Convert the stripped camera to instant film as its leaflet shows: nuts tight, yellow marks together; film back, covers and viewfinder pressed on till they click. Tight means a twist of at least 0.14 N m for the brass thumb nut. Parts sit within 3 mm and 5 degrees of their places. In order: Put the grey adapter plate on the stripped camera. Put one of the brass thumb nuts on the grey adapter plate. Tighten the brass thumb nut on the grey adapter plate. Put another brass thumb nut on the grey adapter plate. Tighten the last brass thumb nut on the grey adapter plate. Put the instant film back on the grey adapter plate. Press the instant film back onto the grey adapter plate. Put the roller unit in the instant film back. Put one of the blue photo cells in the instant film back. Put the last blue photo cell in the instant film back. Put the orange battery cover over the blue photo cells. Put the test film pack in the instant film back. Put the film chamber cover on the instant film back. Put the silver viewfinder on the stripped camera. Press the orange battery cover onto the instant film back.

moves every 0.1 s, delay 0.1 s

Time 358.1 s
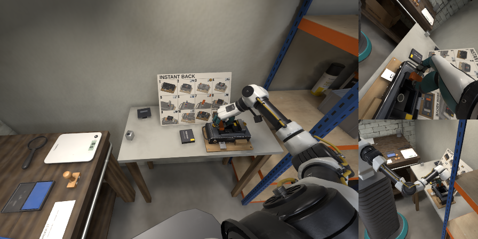C545 R559640381497599513400497498017t515530624i524562625m506562625r490543556l478541551e599591301 E474546

R499502499
R499501499
R499502499
hold
hold
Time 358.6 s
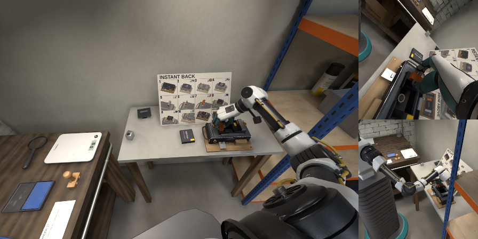C545 R559641381497599513400497498017t515530624i524562625m506562625r490543556l478541551e598592301 E474546

R500500498t502520493i498489496m500490496
R500499498t501507498i499496499m500497499
Rt500499500i500501500m500501500
R500498499t500497500i500503500m499503500
R499491499t500495500i500505500m500505500
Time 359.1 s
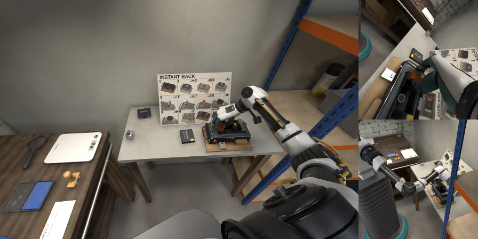C545 R559641381497599513400497498019t515529624i523563625m507563626r490543556l478541551e599592300 E474546

R499484499t500493500i500507499m500508499r500498504l500500503
R499480498t500495501i500506500l500499503
R499481498i500503500m500503499r500498507l501497504
R499487499m500500501l501498505
R499492500m500499500r500500504l500500503
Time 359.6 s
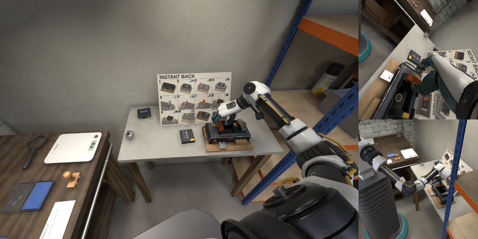C545 R559635381497599512400498498034t515522624i523571625m507572625r490541560l478540554e601588301 E474546

R499495499r500500502l500500503
R499497499r500500502
Rr500500502
Rr500500502l500500501
R498498499500501500500t500495499i500506500m500506500
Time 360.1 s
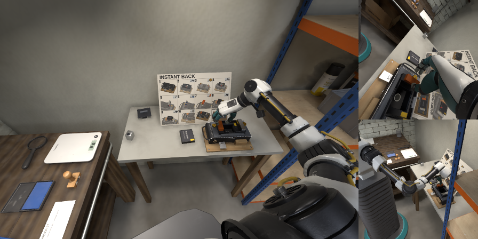C545 R559633381497599513400497498034t515522625i523571625m507571625r490541565l479539559e601587301 E474546

R493495499500506500500t500483499i500518500m500518500
R488492500499511500500t500473499i500527500m500527500
R484489500499516500500t500478500m500522500
R481489500499519500500
R480489500499520500500
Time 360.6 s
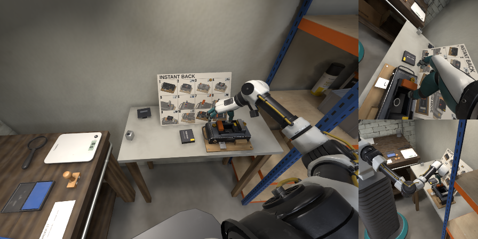C545 R554630381499599512401498516086t515497624i523598625m507597625r490541566l478539559e603586300 E474546

R481490501498519500500
R482491501498519501500
R482493501499520501500
R483494500499520500500
R484495500499520500500
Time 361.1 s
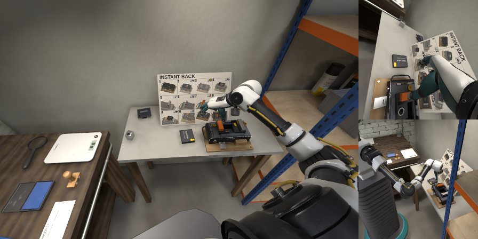C545 R545626382502600508413498549089t515495624i523599625m507599625r490541566l478539559e602589298 E474546

R485496501499520500500
R486498501499520500500
R486499500500519501500
R487500500500519500500
R488500500499519500500
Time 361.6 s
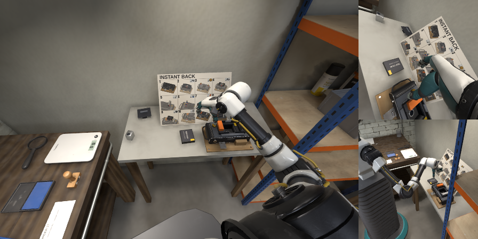C545 R538626382503600506436498577089t515495624i523599625m507599625r490541566l478539559e591603297 E474546

R489501500499519500500
R490503500500519500500
R490505500500520500500
R490506500499520500500
R491506500500519500500
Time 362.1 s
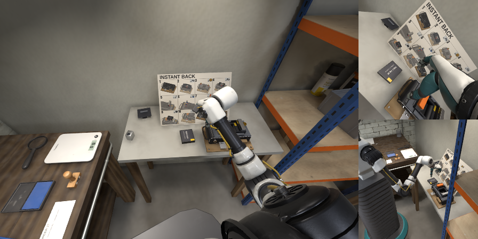C545 R533628383504600503467499594089t515495624i523599625m507599625r490541566l478539559e571617295 E474546

R492506500500519500500
R493507500500520500500
R493508500500520500500
R493508500500519500500
R493508500500519500500
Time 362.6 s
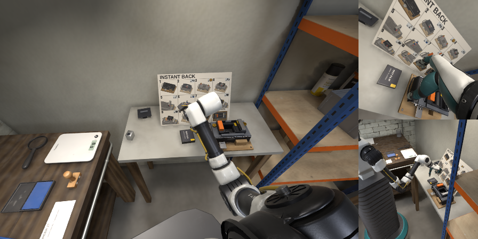C545 R530632383503600501502499600089t515495624i523599625m507599625r490541566l478539559e551623293 E474546

R493508499500519500500
R493507499500519500500
R493507500500520500500
R493508500500520500500
R492508500500520500500
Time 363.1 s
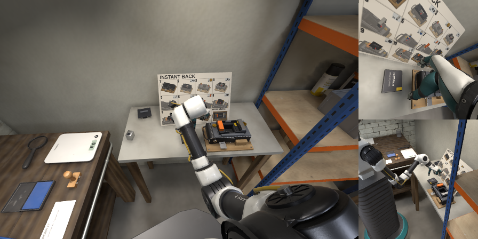C545 R527637384503600499537499593089t515495624i523599625m507599625r490541566l478539559e537624292 E474546

R493508499500519500500
R493507499501519501500
R493508499501520501500
R493508499500520500500
R493507499500520500500
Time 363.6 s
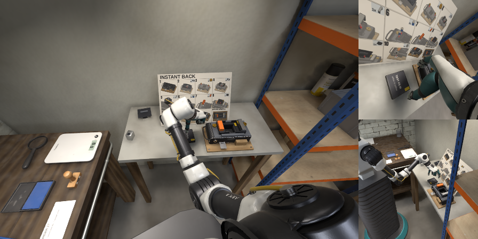C545 R523642384501600499567500574089t515495624i523599625m507599625r490541566l478539559e527622293 E474546

R493507500500519500500
R493508499500519500500
R493508499501519501500
R493507499501519501500
R494507499500519500500
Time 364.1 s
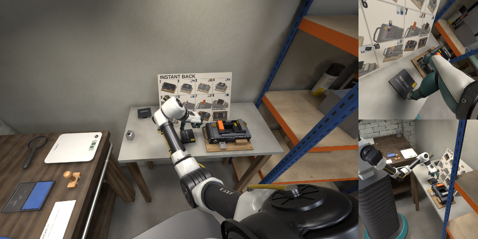C545 R520647384500600500589500546089t515495624i523599625m507599625r490541566l478539559e520618297 E474546

R494507499500519500500
R494506499501517500500
R495504499501513500500
R497502499500509500500
hold
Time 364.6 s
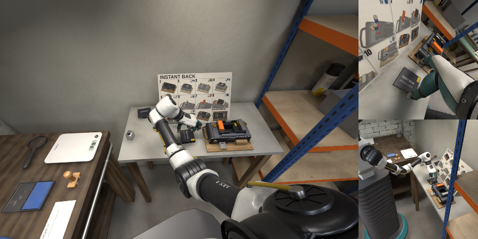C545 R517651384500600500598500518089t515495624i523599625m507599625r490541566l478539559e516613302 E474546

R499499499500502501500
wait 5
R500498499
hold
hold
hold
R500509499500500499500
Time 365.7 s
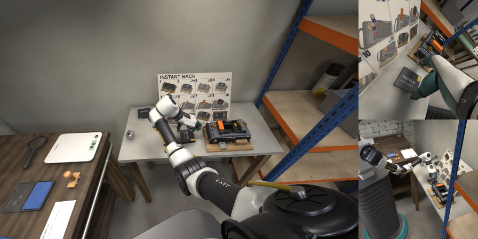C545 R517651384500600500599500515089t515495624i523599625m507599625r490541566l478539559e515612304 E474546

R500520499
R499524498
R499521499
R499515499
R500509499
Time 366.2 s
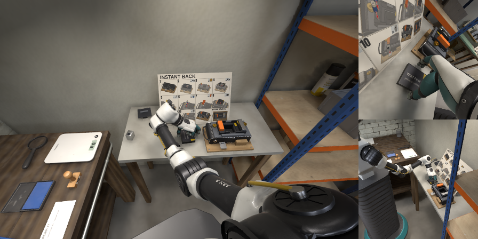C545 R517662384500600500599500515089t515495624i523599625m507599625r490541566l478539559e515612303 E474546

hold
hold
hold
Rt500506500i500494500m500495500
hold
Ri500495500m500495500
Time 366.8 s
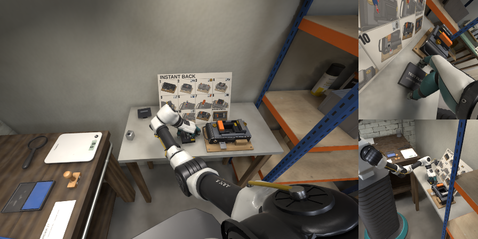C545 R517663384500600500599500515087t515496624i523597625m507598625r490541566l478539559e516612303 E474546

Rt500505500i500495500m500495500
Rt500505500i500495500m500495500
Rt500505500i500495500m500495500
Rt501500500i501500500m500495500
Rt500504500i500498500m500498500
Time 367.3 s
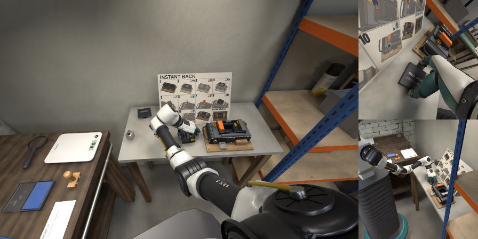C545 R517663384500600500599500515072t515503624i523590625m507590625r490541566l478539559e516612303 E474546

Rt501513501i500494501m500495500r500500498l501500499
Rt501522499i499490500m500492499r500500497l501500497
Rt501524499i499488500m500490499
Rm499489499r500500497
Ri499487500r500500497l501501498
Rl501501498
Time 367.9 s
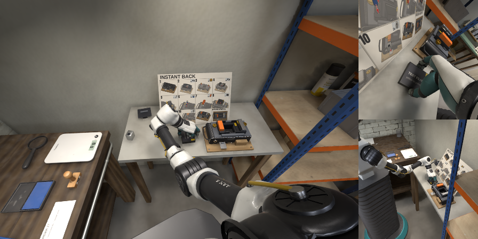C545 R517663384500600500599500515069t515505625i524589625m507589625r490540563l479539557e516612303 E474546

Rm500489499r500500497l500501498
R500493498
R501483498500498500500t500523498i500488500r500500497l500500498
R503473497500494500500
R507467494500488499500r500501498l500501498
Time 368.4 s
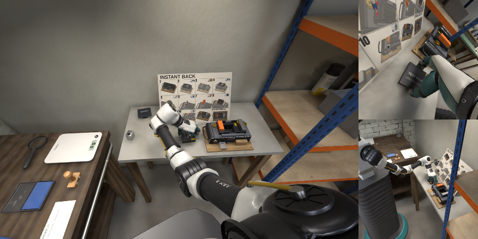C545 R517661384500600500599500516069t515505625i524589625m506589625r490540559l479540554e516613303 E474546

R510465493501483499500
R512464493500482500500
R513465494500481500500r499501499l500501499
R514468495500481500500
R516472495500481499500
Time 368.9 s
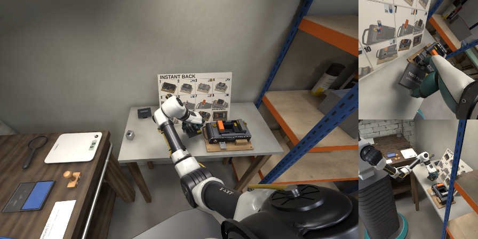C545 R522643382500600500590500543069t514505624i524589625m507589625r490541557l478541552e521619297 E474546

R518475496500482499500t502523499r500501499
R520478497500481500500
R521481498500481500500
R523484499500481500500
R525487500500482500500
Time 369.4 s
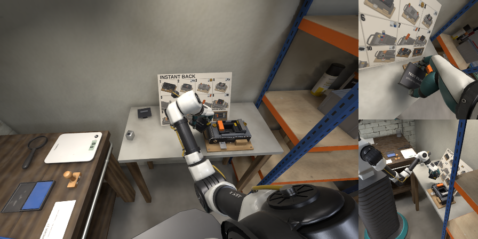C545 R532632380500600500570499571069t514505625i524589625m507589625r490543556l478542551e533622295 E474546

R527490501500482500500
R527493502501481500500
R530496503501481500500
R531499503500481500500
R532501504500482500500
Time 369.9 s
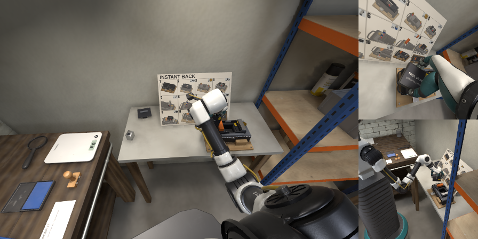C545 R546628382501600501542499591069t515505625i524589625m507589625r490543556l478542551e560621294 E474546

R531503504500483500500
R527503504500485501500
R520502503500489501500
R512501502501493500500
R505500501501497500500
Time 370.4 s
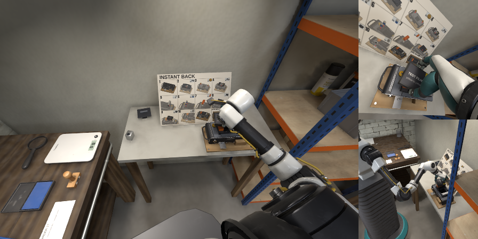C545 R561630384500600500514500599069t515505625i524589625m507589625r490543556l478542551e595603291 E474546

hold
hold
hold
hold
hold
R499499500
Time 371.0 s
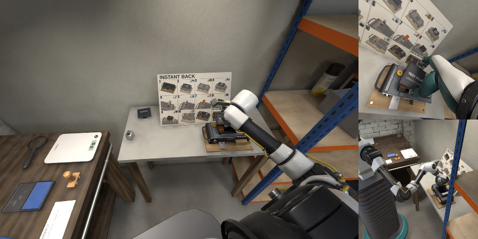C545 R563631384500600501512499599069t515505625i524589625m507589625r490543556l478542551e599600290 E474546

hold
hold
R498498500
hold
hold
